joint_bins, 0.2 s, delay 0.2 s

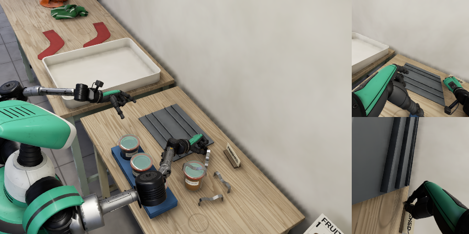R joints 107 17 -119 65 25 -44 39, 793 -133 31, 58 -58 -57, 76 64 11, 0, tips 17 39 124, 18 50 125, 6 45 63, -10 43 56, -22 42 51. L joints 80 75 -56 131 52 -56 111, 559 170 198, 39 -67 -63, -86 -50 0, 71, tips 15 12 123, 15 -105 123, 6 -44 74, -9 -40 66, -21 -39 60. Torso joints 157. Base. Camera -8 -814 1186, 48 56 -68, 78 -62 5

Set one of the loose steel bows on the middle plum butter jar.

128 128 128 127 128 128 128 0 125 117 132 127 140 133 128 128 128 128 128 128 128 128 128 128 128 128 128 128 128 128 189 128 128 128 128 128 128 128 128 128 128 128 128 128 128 128 128 128 128 128
